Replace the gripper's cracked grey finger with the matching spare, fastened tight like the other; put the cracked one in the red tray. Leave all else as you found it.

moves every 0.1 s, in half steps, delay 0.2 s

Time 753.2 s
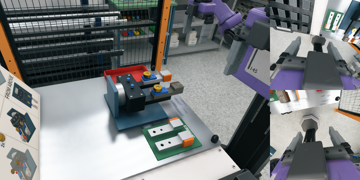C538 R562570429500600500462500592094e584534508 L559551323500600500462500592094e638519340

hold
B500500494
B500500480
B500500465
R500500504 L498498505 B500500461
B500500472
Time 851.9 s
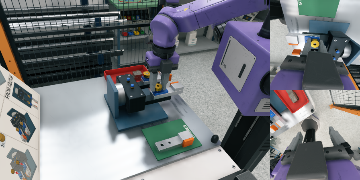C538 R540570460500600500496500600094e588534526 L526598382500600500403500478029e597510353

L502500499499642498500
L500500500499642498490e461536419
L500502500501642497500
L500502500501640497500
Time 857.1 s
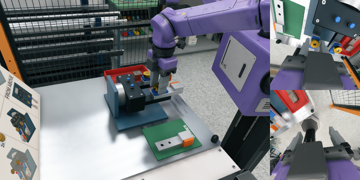C538 R540569460500600500496500600094e588534526 L526598382500600500451500587039e589516334

L500500500501358502500
L500498500501366502500e531482574
L499498498500404500500
L500500500500456500483
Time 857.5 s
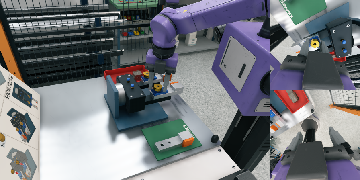C538 R540570460500600500496500600094e588534526 L526598382500600500401500513039e595511347

L499500498500528500500
L502502499500586500500
L502502499500624500500e472516427
L502502499500638500500
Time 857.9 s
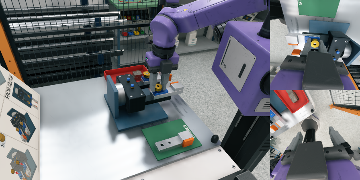C538 R540570460500600500496500600094e588534526 L526598382500600500403500477029e597510352

L502502499500642500500e462530416
L500502500499644498490
L500502500499642498500
L500502500501642497500e462546430
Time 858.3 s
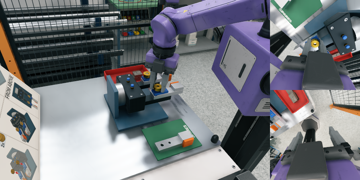C538 R540570460500600500496500600094e588534526 L526598382500600499413500549029e593513340

L500502500501642497500
L500502500501642497500e460554435
L500502500499642498500
L498502501500642500500
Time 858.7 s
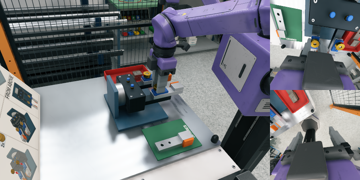C538 R540570460500600500496500600094e588534526 L526598382500600499476500597029e587520329

L498502501500642500500e464554455
L499502503500642500500
L499502503499642498500
L499502503499642498500e469556469
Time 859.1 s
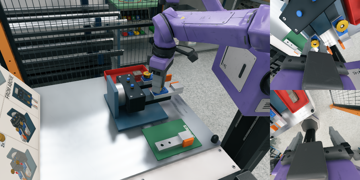C538 R540569460500600500496500600094e588534526 L526598381500600499555501584029e581528320

L499502503499642498500
L501502502502642499500
L501502502502642499500e475554477
L502502504502642499500
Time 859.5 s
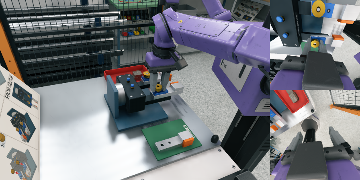C538 R540570460500600500496500600094e588534526 L526598381500600499599500517029e576537315

L502502504501642497500e474556484
L502502504501642497500
L502502504501642497500
L504502503501642497500e479550493
